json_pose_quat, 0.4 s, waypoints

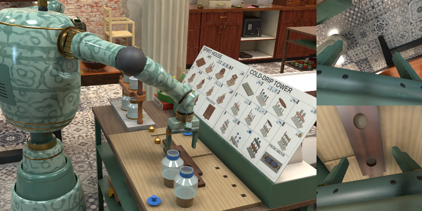R 261 -588 852, 1 6 -100, -88 47 2, 96. L 375 397 1064, 0 0 -100, -43 90 0, 110. Base. Camera -728 -1352 1520, 69 62 -37, 68 -74 2
{"right": {"position": [0.261, -0.588, 0.852], "rotation": [0.018, -0.515, 0.857, 0.022], "gripper": 0.096}, "left": {"position": [0.375, 0.397, 1.064], "rotation": [0.001, -0.219, 0.976, -0.001], "gripper": 0.110}, "base": [0.000, 0.000, 0.000]}

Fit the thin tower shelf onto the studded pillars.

{"right": {"position": [0.259, -0.596, 0.826], "rotation": [0.016, -0.515, 0.857, 0.021]}}
